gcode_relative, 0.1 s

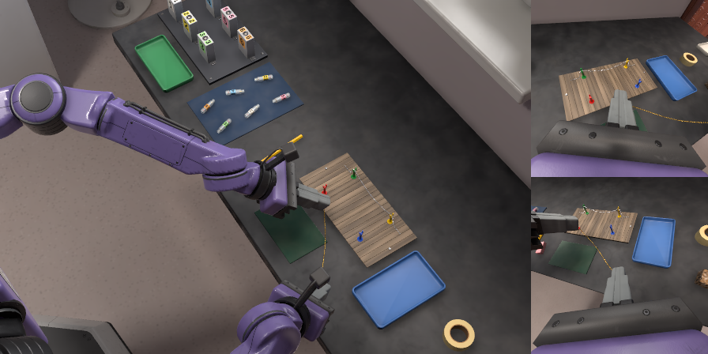R 540 -380 834, 71 22 -67, 30 -95 0, 0. L 657 -241 830, 65 -49 -58, -60 -80 0, 0. Camera 179 -735 2010, 31 43 -85, 79 -62 -3

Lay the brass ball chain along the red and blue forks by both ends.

T1 G91 G1 X-1.0 Y0.3 Z3.3 A0.0 B0.0 C0.2 S0.0
T2 G91 G1 X0.6 Y0.9 Z3.8 A0.1 B0.1 C-1.0 S0.0
